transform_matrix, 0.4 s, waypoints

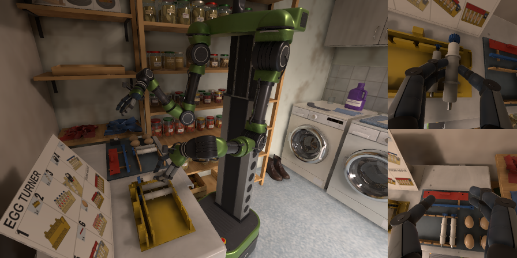R 530 -301 1108, 69 -12 -71, -17 -99 0, 65, tips 0 -42 145, 12 40 147, -12 40 147. L 568 85 948, 58 -38 -72, -30 -92 25, 16, tips 0 18 145, 12 -16 146, -12 -16 147. Base. Camera 879 626 1388, -63 -68 -37, -74 67 2
right matrix: 0.700 -0.171 0.693 0.530 -0.120 -0.985 -0.123 -0.301 0.704 0.003 -0.710 1.108; gripper: 0.065; thumb: 0.000 -0.042 0.145; index: 0.012 0.040 0.147; middle: -0.012 0.040 0.147
left matrix: 0.756 -0.304 0.579 0.568 -0.075 -0.920 -0.384 0.085 0.650 0.247 -0.719 0.948; gripper: 0.016; thumb: 0.000 0.018 0.145; index: 0.012 -0.016 0.146; middle: -0.012 -0.016 0.147
base: 0.000 0.000 0.000

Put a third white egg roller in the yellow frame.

right matrix: 0.700 -0.172 0.693 0.531 -0.120 -0.985 -0.123 -0.301 0.704 0.003 -0.711 1.108; thumb: 0.000 -0.042 0.146
left matrix: 0.758 -0.300 0.579 0.599 -0.077 -0.923 -0.377 0.161 0.648 0.242 -0.722 0.932; gripper: 0.002; thumb: 0.000 0.002 0.138; index: 0.012 -0.005 0.142; middle: -0.012 -0.003 0.142
